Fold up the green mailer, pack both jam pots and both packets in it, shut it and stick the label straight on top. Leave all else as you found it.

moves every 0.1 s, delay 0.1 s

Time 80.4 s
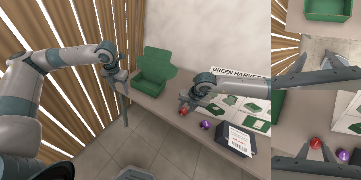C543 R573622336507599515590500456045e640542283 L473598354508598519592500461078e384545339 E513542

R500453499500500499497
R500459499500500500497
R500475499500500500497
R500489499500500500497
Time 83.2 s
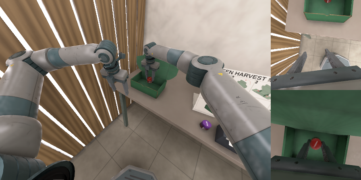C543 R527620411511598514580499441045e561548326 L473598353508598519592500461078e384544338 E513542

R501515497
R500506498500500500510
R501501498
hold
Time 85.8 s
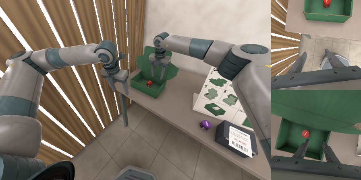C543 R541599392507599513590499456058e596532316 L473598353508598519592500461078e384545339 E513542

R550500429496482501505e575499459
R551500429495481500500e568499456
R551500430495481500503e563501453
R551501430495482500500e560504449
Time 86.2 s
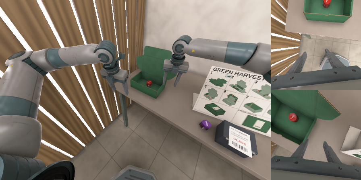C543 R559599368504599511597498477066e622532300 L473598353508598519592500461078e384545339 E513542

R550501430495482501503e557506445
R550500429495482501500
R550500429495481501500
R551500430495481500500
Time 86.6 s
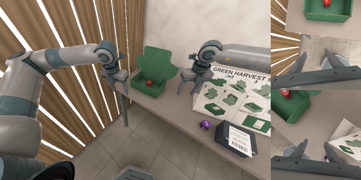C543 R576599344501600508600499499069e641533279 L473598354508598519592500461078e384545339 E513542

R549504431495481500505
R547509435495482500500e535515434
R538516446496485500504e526514444
R525523464497491500500
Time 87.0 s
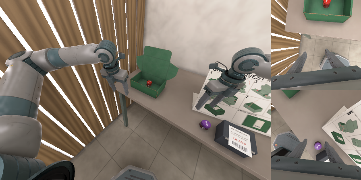C542 R593601321500600504598499521078e655539256 L473598354508598519592500461078e384545339 E513542

R513522480
R505515492
hold
hold
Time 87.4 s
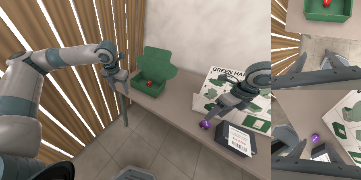C542 R598608314500600502596500527078e657542251 L473598354508598519592500461078e384545339 E513542

R499499499500500500500
hold
R499509499
R498527499
R498540498
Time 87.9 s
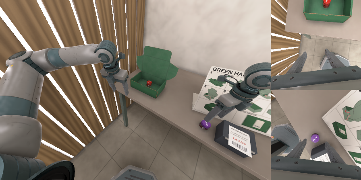C542 R598610314500600502596500527078e657543251 L473598354508598519592500461078e384545339 E513542

R498542498
R498534498
R499525498
R499516499
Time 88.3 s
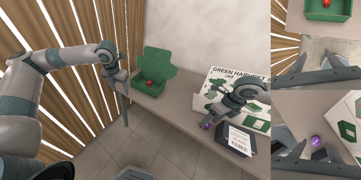C542 R597624313500600501596500527078e657549252 L473598354508598519592500461078e384545339 E513542

hold
hold
hold
R499499499500500500497
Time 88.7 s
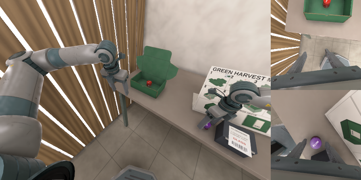C542 R597627313500600502596500527078e657550252 L473598354508598519592500461078e384545339 E513542

R499499499500500500497
R499499499500500500497
hold
R500499500500500500497
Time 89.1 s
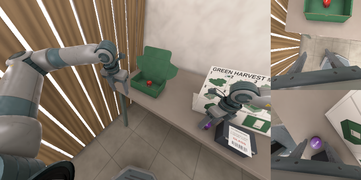C542 R597627313499600502596500527072e657550252 L473598354508598519592500461078e384545339 E513542

hold
R500499499500500500497
R499499499
R499499499500500500497
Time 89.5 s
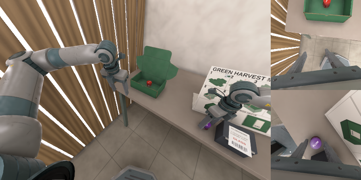C542 R597627314499600501596500527066e657550252 L473598354508598519592500461078e384545339 E513542

hold
R500499499500500500497
hold
R500499499501500500497
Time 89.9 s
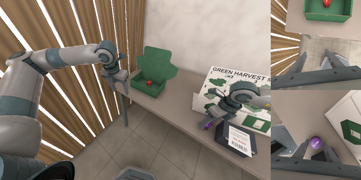C542 R597627313499600501596500527060e657550252 L473598354508598519592500461078e384545339 E513542

hold
R499499499500500500497
hold
R499499500500500500497
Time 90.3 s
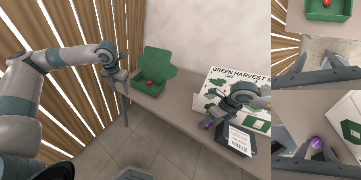C542 R597627313499600502596500527054e657550252 L473598354508598519592500461078e384545339 E513542

hold
R500499499500500500497
R500499499
R500499499500500500497
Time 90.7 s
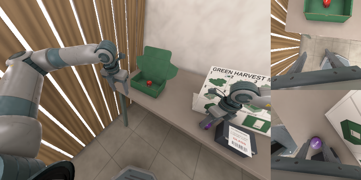C542 R597627314499600502596500527048e657550252 L473598354508598519592500461078e384545339 E513542

hold
R499499499500500500497
hold
R499499499500500500497
R499499499500500500497
R499499499500500500497
R499499499500500500497
R500497500500500500497
R500492500500500500497
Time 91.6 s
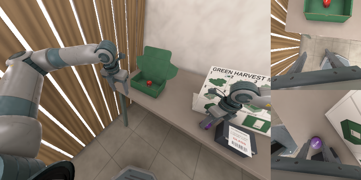C542 R597627313499600501596500527045e657550252 L473598354508598519592500461078e384545339 E513542

R500483500500500500497e500490500
R499472499500500500497
R499463498500500499497
R499456499500500499497
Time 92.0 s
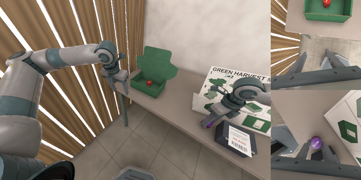C542 R597619313499600501596500527045e657546252 L473598354508598519592500461078e384545339 E513542

R499454499500500500497
R499466499500500500497
R499482499500500500497
R500495499500500500497
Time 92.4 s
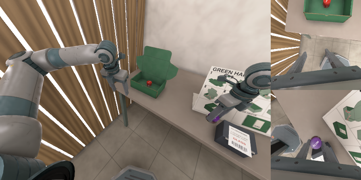C542 R597607313500600502596500527045e657542251 L473598354508598519592500461078e384545339 E513542

R500499499500500500497
R500499499500500500497
R499499499500500500497
R499499499500500500497
R498499500500500500497
R497500500500500500497
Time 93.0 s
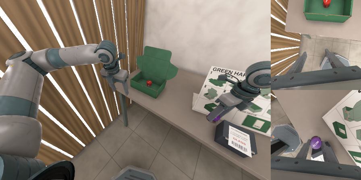C542 R597607313499600501596500527045e657542251 L473598354508598519592500461078e384545339 E513542

R498499500500500500497
R498499500
hold
R499499499500500500497
R500499499500500500497
R499495500501500500497
R496484502501500500497
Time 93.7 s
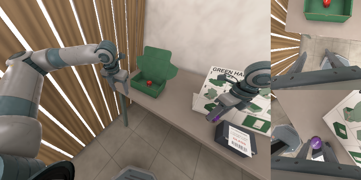C542 R597607314499600501596500527045e656542252 L473598354508598519592500461078e384545339 E513542

R488475510500502500497e492484517
R473473525500508500500e482479539
R459478540500514500500e472477557
R448486551500517499500
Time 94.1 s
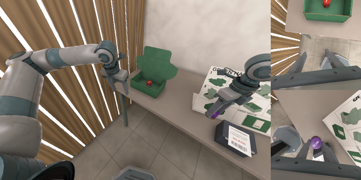C542 R591600319499600502598500521045e651536263 L473598354508598519592500461078e384545339 E513542

R443493555500518500500
R441497556501518500500
R441499556502519500500e448493565
R441499557502518500500e445493560
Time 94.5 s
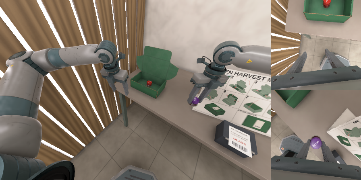C543 R572597338500600501600500500045e635531287 L473598354508598519592500461078e384545339 E513542

R441499557501518500500e441494556
R442499557501518500500e438496552
R442499557501519500500e434498548
R442499557502519500500e431501544
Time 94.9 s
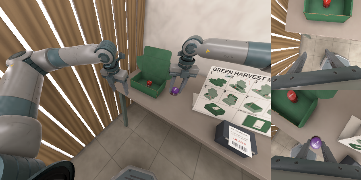C543 R552597358501600500597499478045e614529306 L473598354508598519592500461078e384545339 E513542

R442499557502519501500e428504540
R443499557502518501500e424506536
R444503556502518500500e419510532
R446513554502519500500e415516528
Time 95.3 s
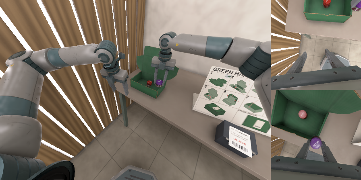C543 R531597379501600500590500456045e587530319 L473598353508598519592500461078e384545339 E513542

R454529546502517500500
R469549532
R485560518
R496557507
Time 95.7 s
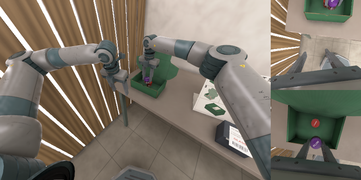C543 R516609394501600501581499441045e567540325 L473598353508598519592500461078e385544338 E513542

R501545502
R502530499501500500497
R501518498500500500497
R501508499500500500497
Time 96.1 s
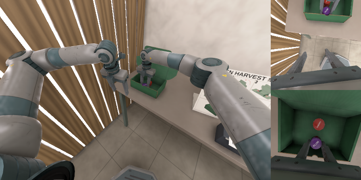C543 R515624395501600501581500441045e566548326 L473598353508598519592500461078e384544338 E513542

R501503499500500500510
hold
hold
hold
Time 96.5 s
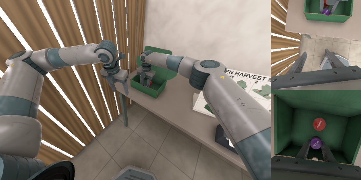C543 R515626395501600501581500441045e566549326 L473598353508598519592500461078e384544339 E513542

hold
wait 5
R502499498
hold
R502498498
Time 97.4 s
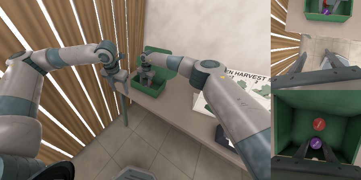C543 R516626395501600501581500441055e566549326 L473598353508598519592500461078e384545339 E513542

hold
hold
hold
R501487498
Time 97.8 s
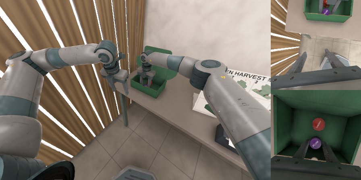C543 R516626395501600501581500441055e566548326 L473598353508598519592500461078e384545339 E513542

R501472498
R504452495
R508440488500502500500
R518439474501510501500
